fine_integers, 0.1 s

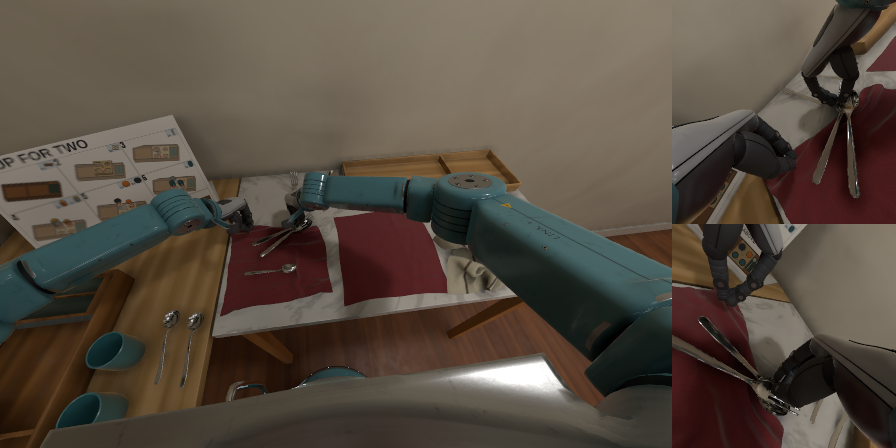R 566 49 867, 0 0 -100, 89 46 0, 3, tips 15 41 123, 21 59 125, 4 59 125. L 535 191 893, 1 -11 -99, -98 21 -3, 0, tips 15 -42 124, 22 -52 126, 4 -52 125. Base. Camera 126 -9 1402, 60 -8 -79, -13 -99 0
56552,4868,86682,16337,26794,58,322,1539,4068,12305,2098,5895,12507,446,5885,12524,53473,19128,89296,19336,-23927,1314,0,1451,-4246,12402,2165,-5191,12567,410,-5230,12462,0,0,0

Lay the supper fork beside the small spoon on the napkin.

56436,4778,86682,16343,26801,13,0,1542,4234,12283,2071,5545,12408,459,5696,12467,53489,19123,89286,19335,-23926,1312,0,1527,-4629,12295,2146,-4987,12491,410,-5206,12455,-18,8,0
